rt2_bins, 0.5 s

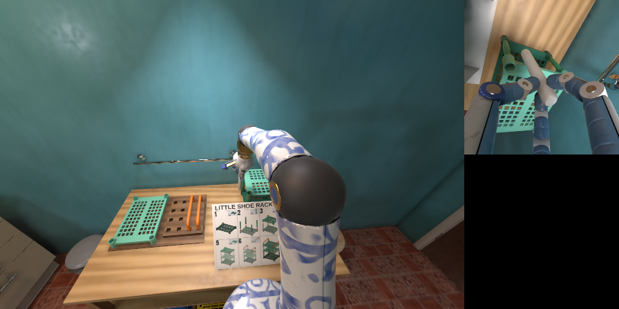R 574 58 350, 34 4 -94, 94 -9 33, 12, tips 0 -11 145, 14 8 146, -13 7 146. Base. Camera 28 143 826, 82 -7 -56, -8 -100 0

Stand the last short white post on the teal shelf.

0 117 97 126 127 130 117 233 128 128 128 128 128 127 129 129 128 128 128 128
